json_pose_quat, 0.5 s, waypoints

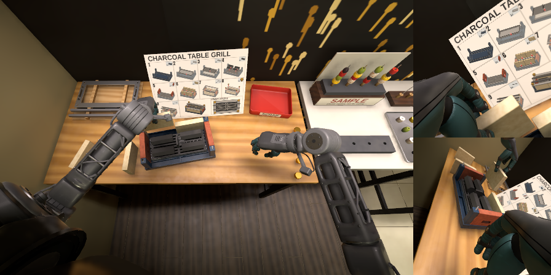R 515 3 163, 2 2 -100, -17 99 1, 20, tips 15 29 124, 24 65 125, 6 64 125, -10 40 66. L 394 413 182, 3 3 -100, -67 -74 -4, 17, tips 16 -29 124, 25 -60 126, 6 -61 125, -10 -43 55. Base. Head 35 66. Camera 208 34 824, 33 23 -91, 58 -81 0
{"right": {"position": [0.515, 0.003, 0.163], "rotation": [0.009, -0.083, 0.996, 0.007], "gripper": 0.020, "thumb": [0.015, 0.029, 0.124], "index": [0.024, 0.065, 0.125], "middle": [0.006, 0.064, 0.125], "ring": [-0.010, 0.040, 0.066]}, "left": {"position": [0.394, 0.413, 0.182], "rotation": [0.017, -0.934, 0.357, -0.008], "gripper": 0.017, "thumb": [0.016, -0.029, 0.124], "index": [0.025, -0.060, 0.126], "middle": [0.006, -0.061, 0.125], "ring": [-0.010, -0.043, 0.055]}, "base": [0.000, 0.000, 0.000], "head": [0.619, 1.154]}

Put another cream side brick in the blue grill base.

{"right": {"thumb": [0.016, 0.029, 0.125], "middle": [0.005, 0.064, 0.125]}, "left": {"position": [0.392, 0.414, 0.138], "rotation": [0.017, -0.935, 0.353, -0.008], "gripper": 0.002, "thumb": [0.020, -0.050, 0.117], "index": [0.022, -0.048, 0.122], "middle": [0.006, -0.053, 0.122]}}
